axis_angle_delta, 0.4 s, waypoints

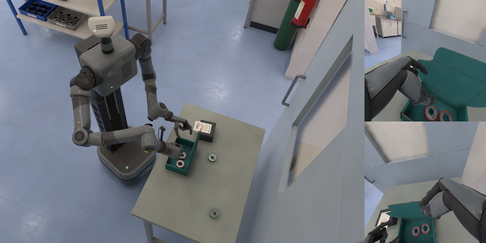R 658 -62 348, -17 68 -72, 98 7 -16, 0, tips 15 38 123, 24 48 124, 6 44 69, -13 41 61. L 563 97 180, 69 -31 -65, -41 -91 1, 41, tips 17 -7 124, 27 -85 125, 6 -44 75, -13 -40 66. Base. Camera 1123 -656 1712, -34 44 -83, 74 67 5

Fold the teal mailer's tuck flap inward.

right position: 0.0 -0.7 0.0; rotation: 0.02 -0.02 -1.00 0.5; thumb: 0.1 0.3 -0.1; index: 0.0 0.2 0.0; middle: 0.0 0.0 0.0; ring: 0.0 0.0 0.0
left position: 0.4 -1.2 0.0; rotation: 0.01 -0.05 -1.00 1.2; thumb: 0.0 0.0 0.0; index: 0.0 0.1 0.0; middle: 0.0 -0.1 -0.1; ring: 0.0 0.0 0.0
base: -0.2 0.0 0.6
